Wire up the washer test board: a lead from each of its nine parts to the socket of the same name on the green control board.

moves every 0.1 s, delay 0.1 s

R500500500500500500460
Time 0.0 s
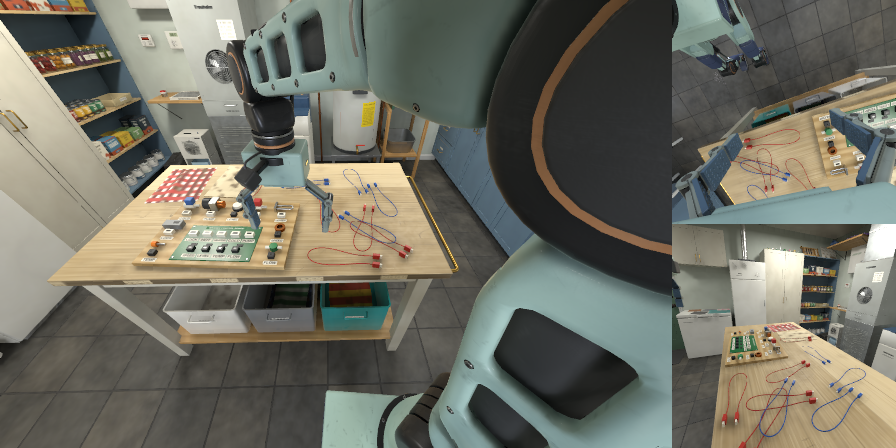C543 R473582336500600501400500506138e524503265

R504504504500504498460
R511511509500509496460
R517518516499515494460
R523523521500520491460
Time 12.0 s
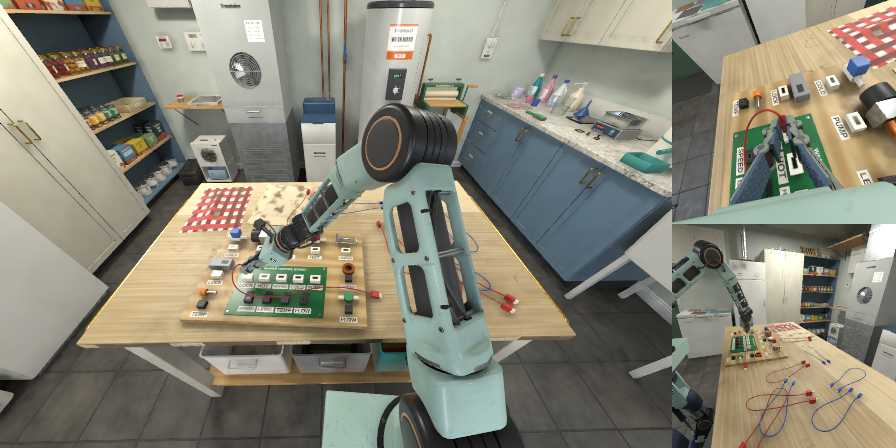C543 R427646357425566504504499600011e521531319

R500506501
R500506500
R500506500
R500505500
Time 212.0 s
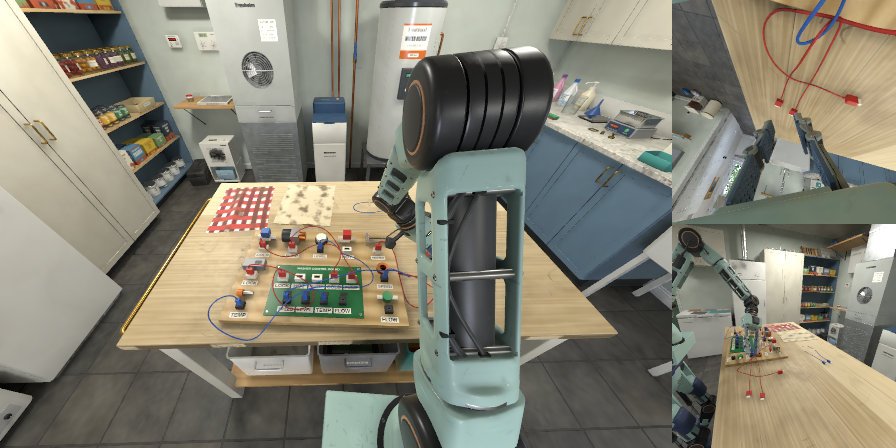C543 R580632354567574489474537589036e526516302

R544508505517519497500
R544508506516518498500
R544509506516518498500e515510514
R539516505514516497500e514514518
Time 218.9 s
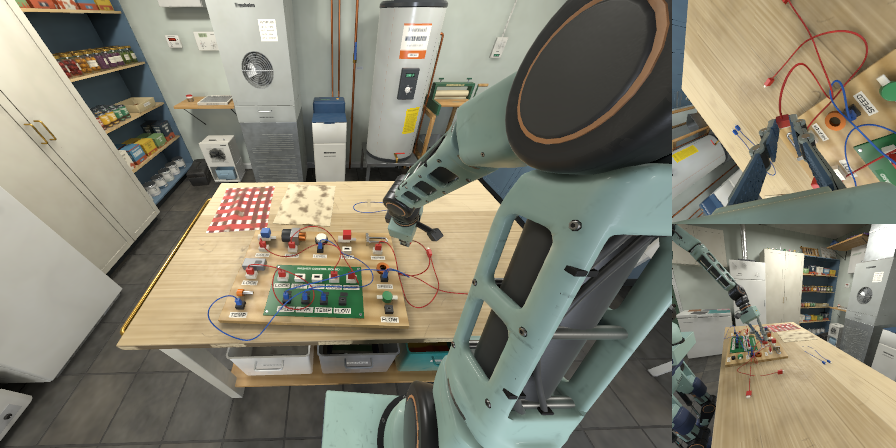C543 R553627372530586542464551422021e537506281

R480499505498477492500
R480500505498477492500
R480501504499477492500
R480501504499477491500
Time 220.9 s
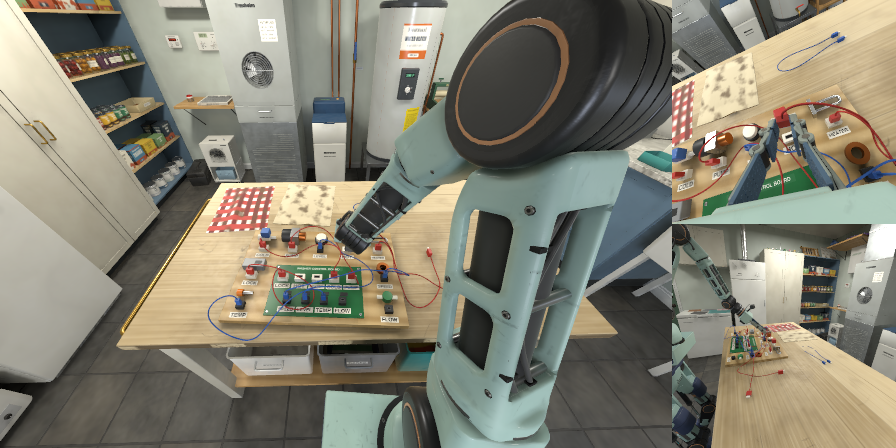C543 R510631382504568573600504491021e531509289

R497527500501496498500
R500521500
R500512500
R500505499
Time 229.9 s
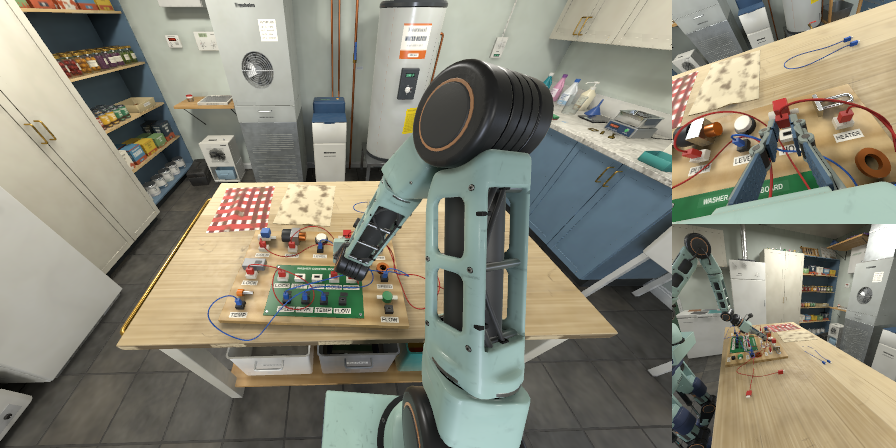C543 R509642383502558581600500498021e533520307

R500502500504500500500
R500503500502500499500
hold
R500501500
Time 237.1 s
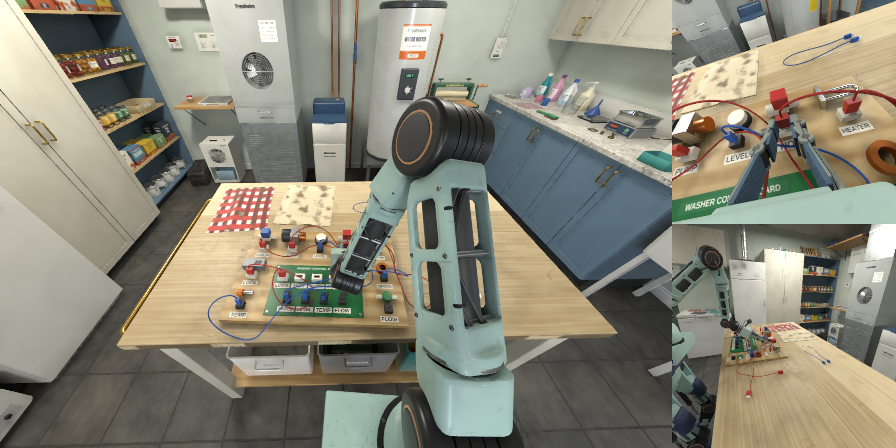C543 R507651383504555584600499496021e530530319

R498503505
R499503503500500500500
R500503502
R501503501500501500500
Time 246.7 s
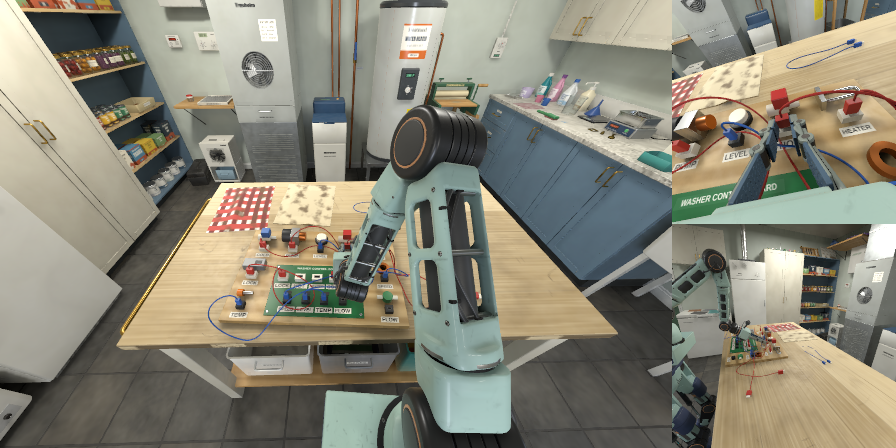C543 R508652382501550587600499499021e531532321

R502505500
R501505500
R500504500499500499500
R500504500499501499500
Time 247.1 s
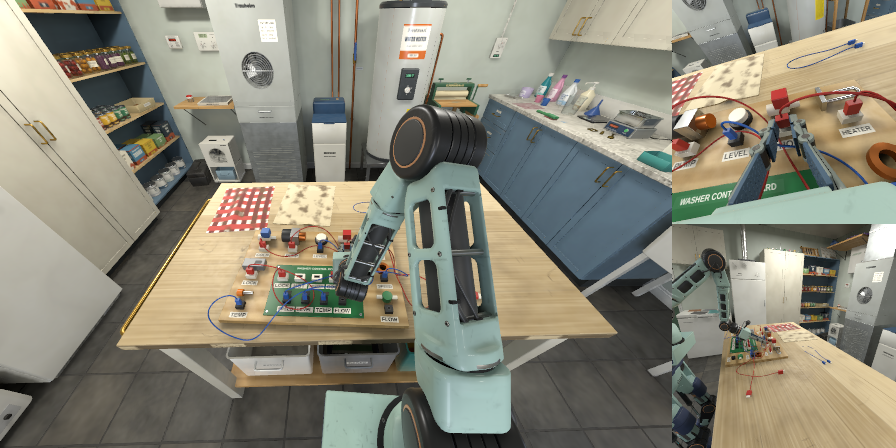C543 R508652383501550586600498500021e530532321

R499504500499502500500
hold
R500504501
R501504501498502500500
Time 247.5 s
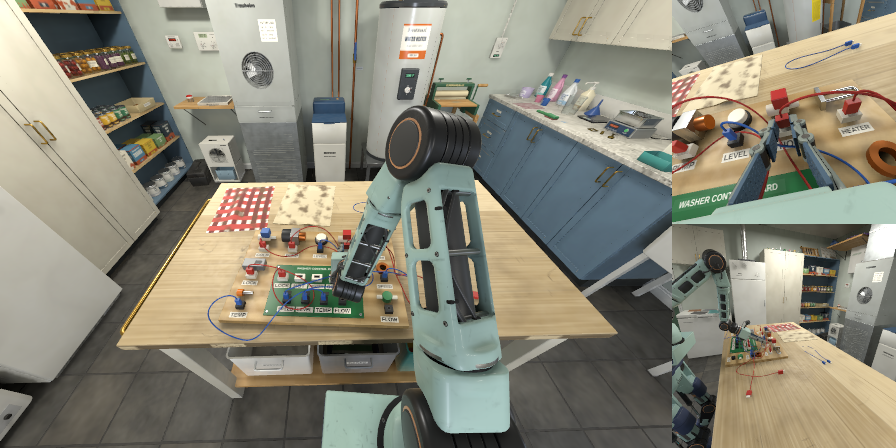C543 R507652382503550587600497498021e529533321

R500504501
hold
R500504501499498500500
R501503501499496500500
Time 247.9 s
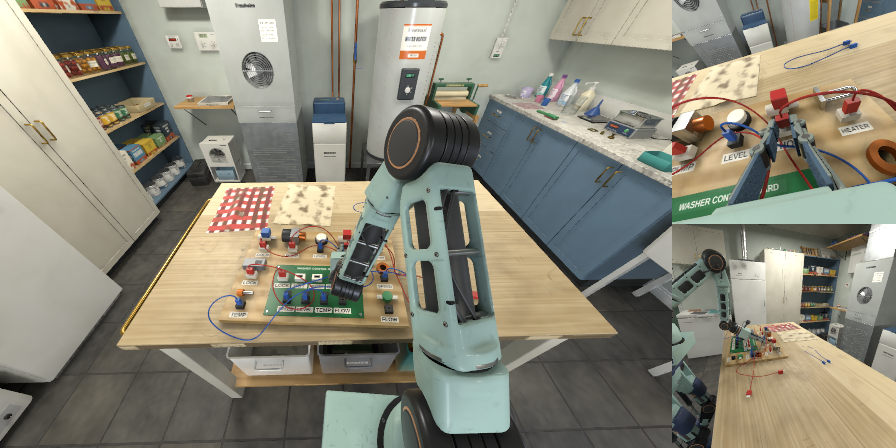C543 R507652383505551586600497496021e528532321

R500504502499499500500
R500503502499503500500
R500503502499504500500
R500504502499501501500
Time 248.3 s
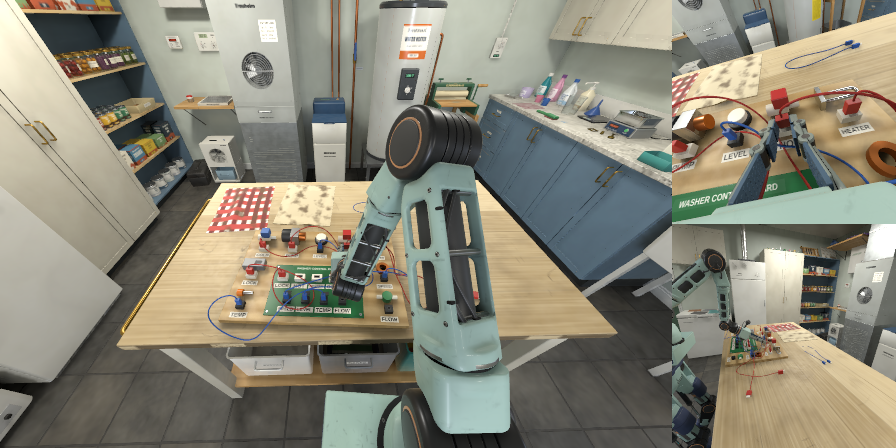C543 R507652383504551586600497497021e529532321

R501504502500498501500
hold
hold
hold
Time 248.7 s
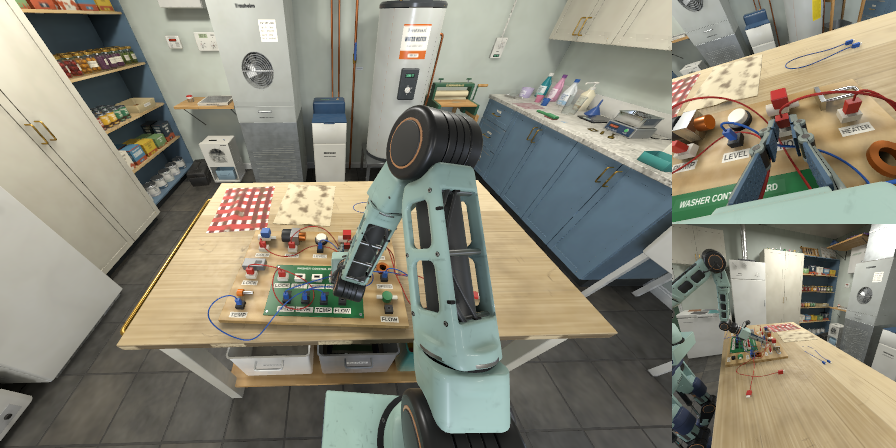C543 R507652383503550586600498498021e529532321

R500496503
R501489503
R501481503499500500500
R502481503498500501500
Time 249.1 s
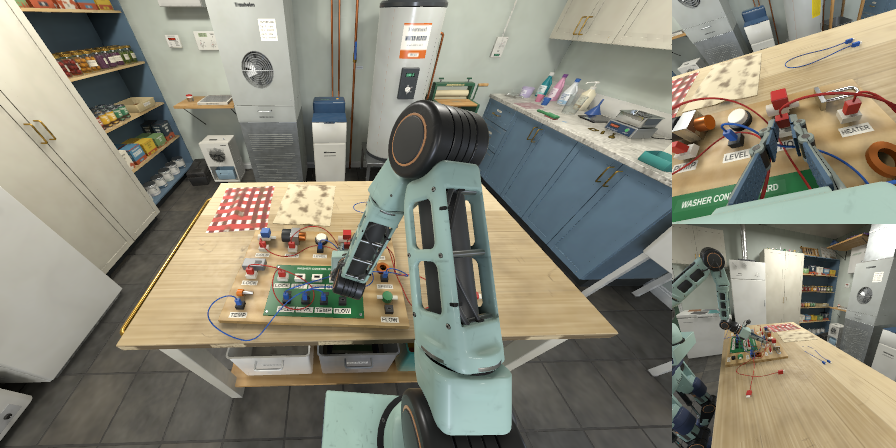C543 R508650382503552586600498498021e530530318

R502487501497500501500
R502491501497500501500
R501496501
R500501500
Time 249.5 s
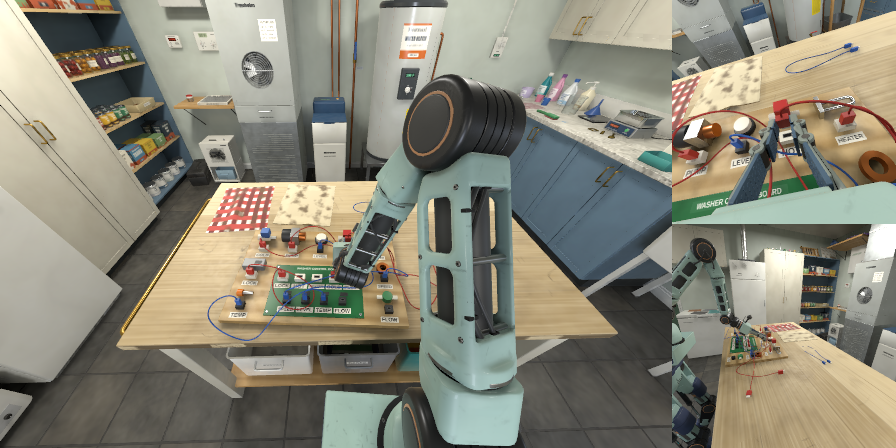C543 R508644383502555584600499498021e531522311

hold
R500501500
hold
hold
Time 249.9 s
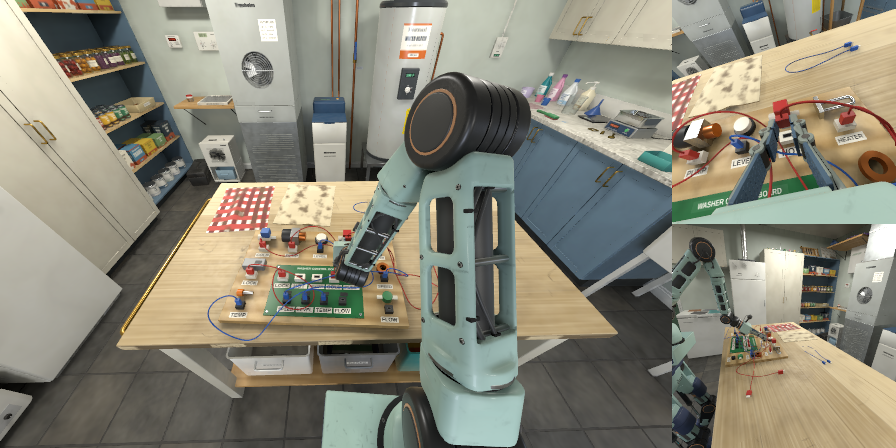C543 R508644383502555583600499498021e532522311

R499504500501500500500
R499507498503501500500
R499509498503501500500
R499508498503500500500
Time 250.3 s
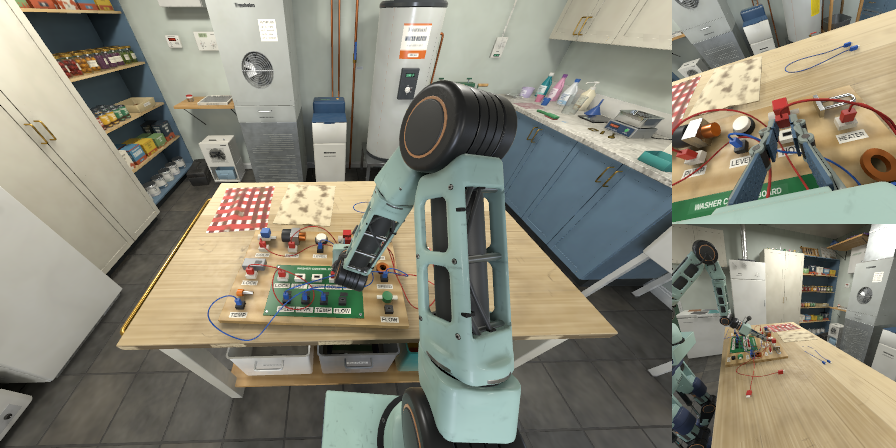C543 R508646383503553585600499497021e531525313

R499508499
R499508500
R499507500
R500505500
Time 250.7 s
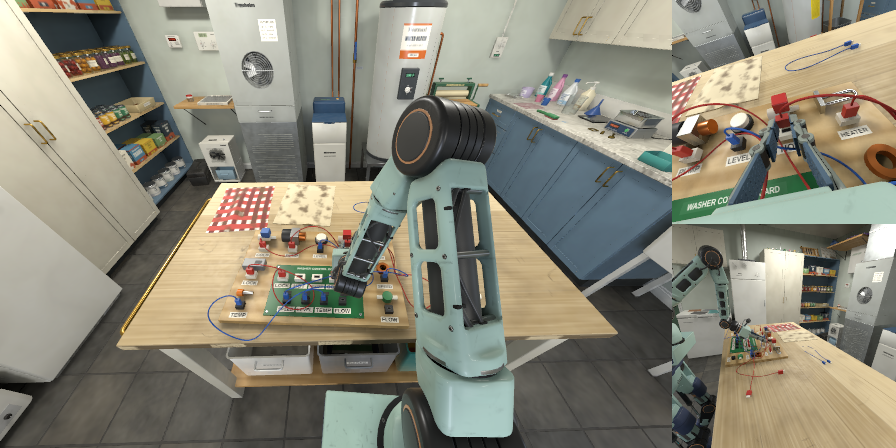C543 R508649383503551586600499497021e530529318

R500503500
hold
hold
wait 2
R500502500
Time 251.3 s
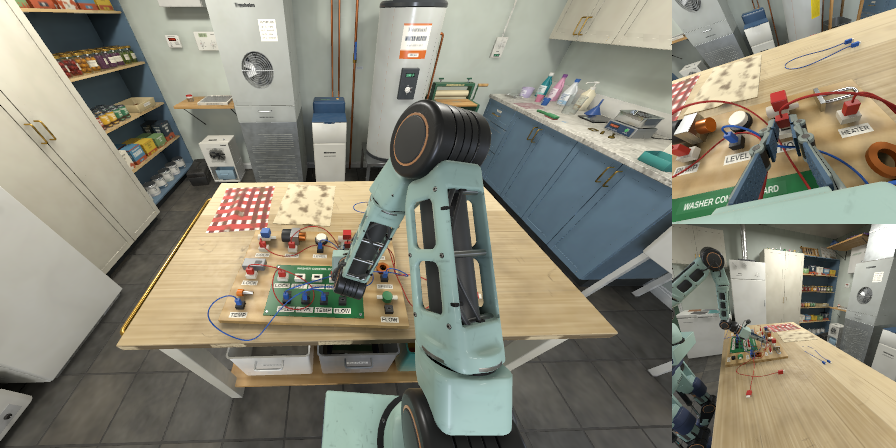C543 R508650382503551586600499497021e530531319

R500503500
R500504500
hold
R500503501500501500500
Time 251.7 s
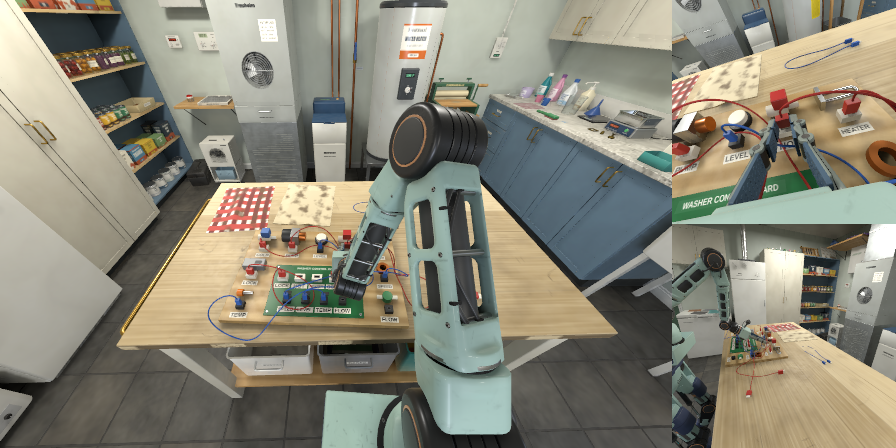C543 R508651382503551586600499497021e530531320

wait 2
R501503501
R500503501
R501503502
R502503502
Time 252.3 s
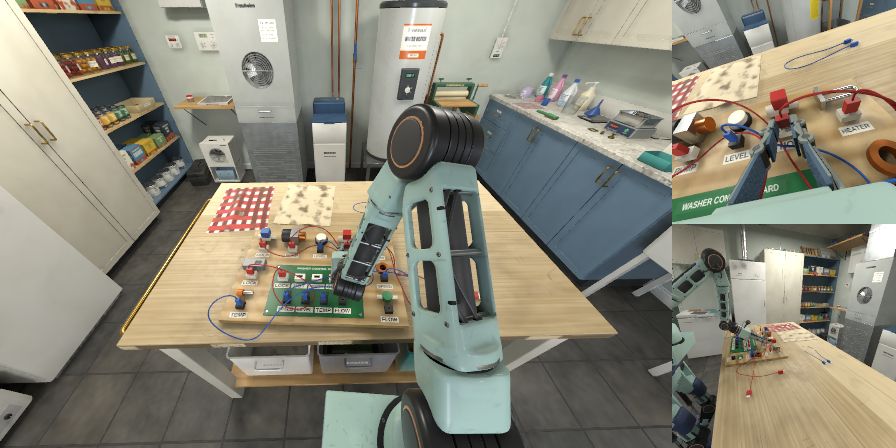C543 R508651383503550586600499496021e529532321

R502503501
R501503500
hold
R501504500499500500500
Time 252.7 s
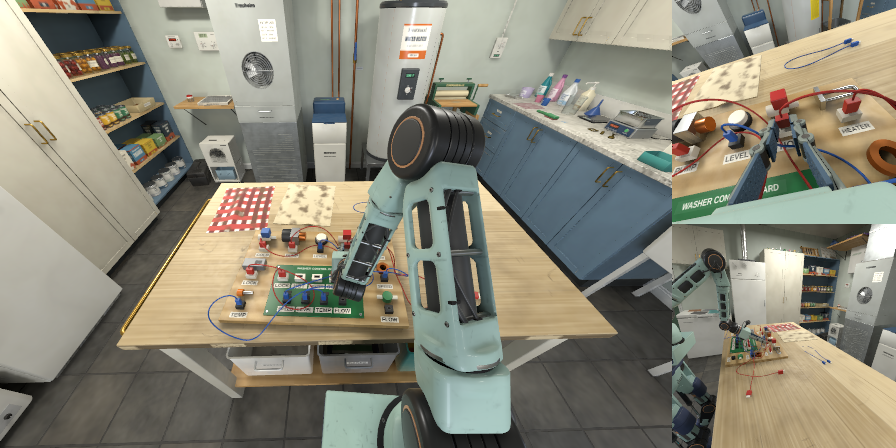C543 R508651382503550586600499497021e530532321

hold
R501504500499500500500
R501505500500500500500
hold
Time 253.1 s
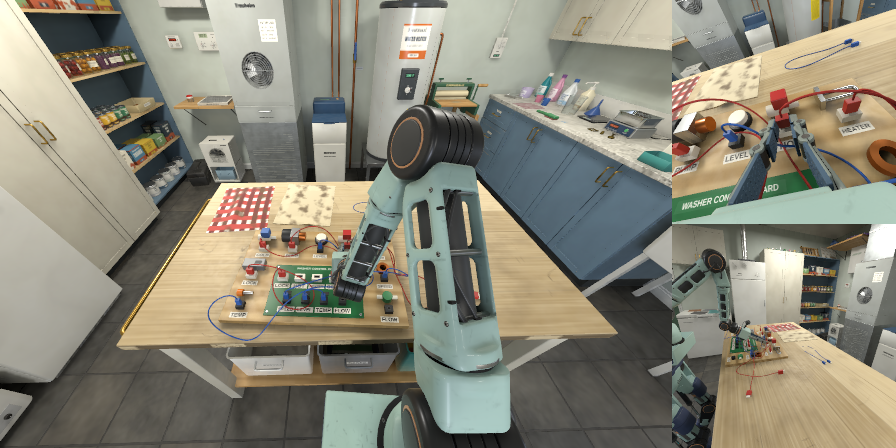C543 R508651382503550587600500497021e530532321

R501506500
R501507500499500500500
R501507500500500500500
R501508500
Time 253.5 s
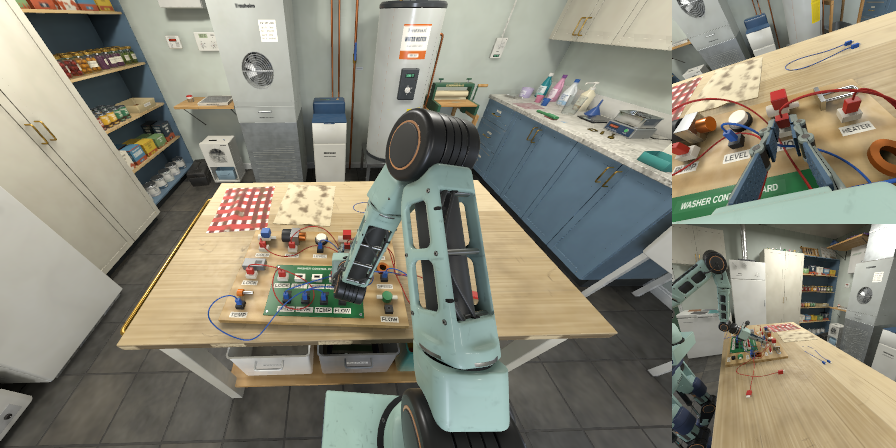C543 R508652382502548588600500497021e529534323

R501508501499500500500
R501509501499500500500
R501510501500500500500
R501511501
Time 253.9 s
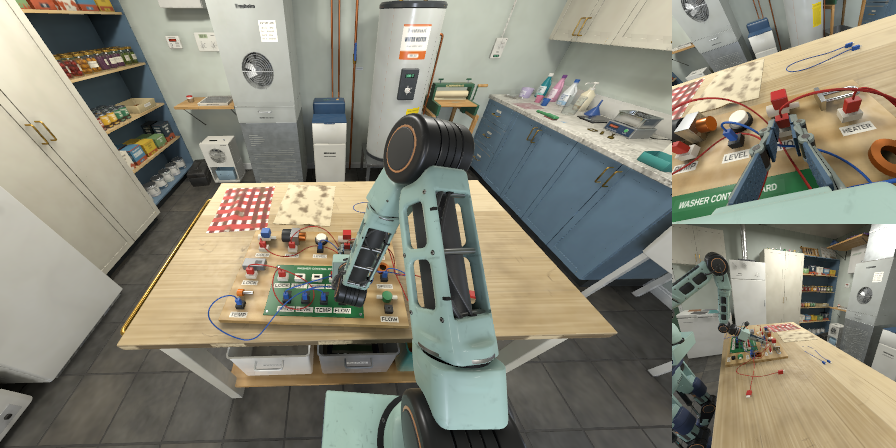C543 R508652383502546589600500498021e529536324

R501512501499500500500
R501513501499500500500
R501514501499500500500
R501514501499500499500
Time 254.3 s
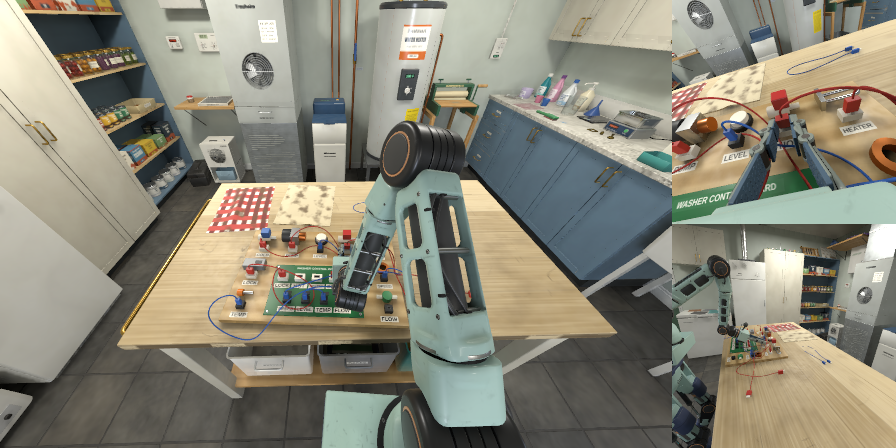C543 R508652383502542591600500498021e528539327

R501514501499500499500
R501514502498500500500
R501514502498500500500
R501515502499500500500
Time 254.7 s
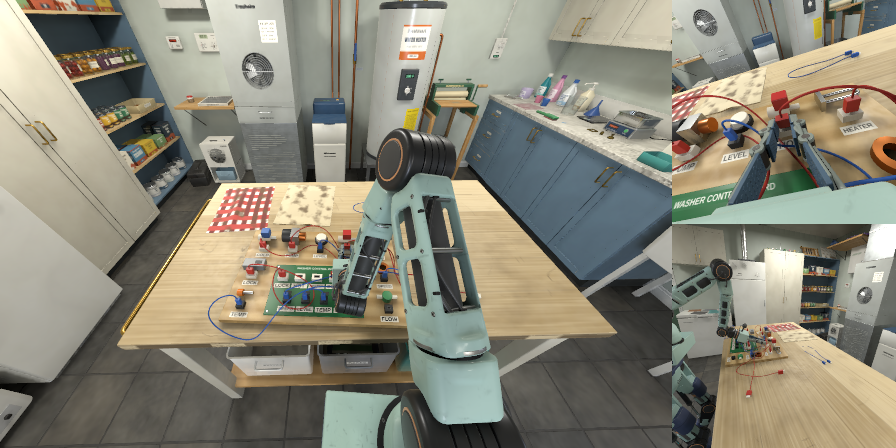C543 R508653382502538592600500498021e527542329

R501515502499500500500
hold
R501514501
hold
